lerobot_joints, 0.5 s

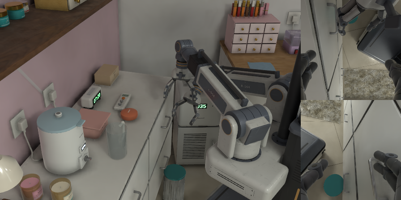R joints 3 76 37 48 -89 -47, 467 -11 209, -11 76 -65, 82 43 37, 80, tips 0 -49 146, 12 48 147, -12 49 147. L joints -22 104 64 -6 -111 48, 467 26 353, -8 14 -99, -88 -47 0, 121, tips 0 70 146, 12 -68 147, -12 -68 147. Torso joints 396. Camera -381 1148 1182, 58 -63 -52, -73 -68 1
{"right_j1.pos": 3.3, "right_j2.pos": 75.6, "right_j3.pos": 37.5, "right_j4.pos": 48.4, "right_j5.pos": -89.2, "right_j6.pos": -47.3, "right_grip.pos": 64, "right_thumb_x.pos": 0.0, "right_thumb_y.pos": -49.2, "right_thumb_z.pos": 145.7, "right_index_x.pos": 11.5, "right_index_y.pos": 47.9, "right_index_z.pos": 146.7, "right_middle_x.pos": -11.5, "right_middle_y.pos": 48.6, "right_middle_z.pos": 146.6, "left_j1.pos": -22.3, "left_j2.pos": 103.6, "left_j3.pos": 63.7, "left_j4.pos": -6.2, "left_j5.pos": -110.6, "left_j6.pos": 48.2, "left_grip.pos": 96, "left_thumb_x.pos": 0.0, "left_thumb_y.pos": 70.1, "left_thumb_z.pos": 145.7, "left_index_x.pos": 11.5, "left_index_y.pos": -68.4, "left_index_z.pos": 146.6, "left_middle_x.pos": -11.5, "left_middle_y.pos": -68.3, "left_middle_z.pos": 146.7, "t1.pos": 396.0}

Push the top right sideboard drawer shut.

{"done": true}
